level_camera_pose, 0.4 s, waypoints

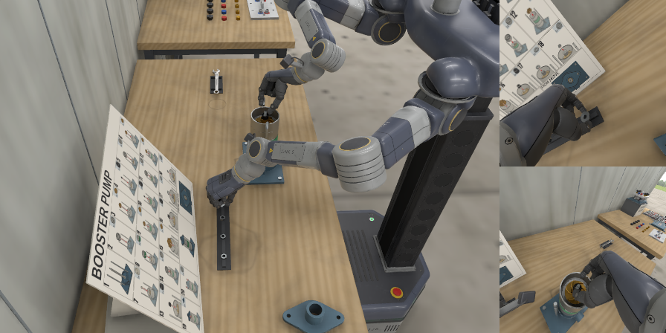R 65 731 994, -32 92 -22, -57 0 82, 15, tips 16 26 125, 15 69 126, 7 44 66, -10 42 59, -21 40 53. L -60 938 803, 0 100 1, 100 0 8, 8, tips 16 -30 124, 16 -63 125, 6 -44 65, -10 -40 58, -21 -40 52. Base. Camera 959, 2 70 71, 100 -2 0
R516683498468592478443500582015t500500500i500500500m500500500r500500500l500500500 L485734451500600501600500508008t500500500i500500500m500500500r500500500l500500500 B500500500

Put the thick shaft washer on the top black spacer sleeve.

R518673514477595479426497567018t500497500i500502500m500499505r500498505l500500504 L489719456500600501600500508000t501489497i501510497m500499498r500500499l500499499
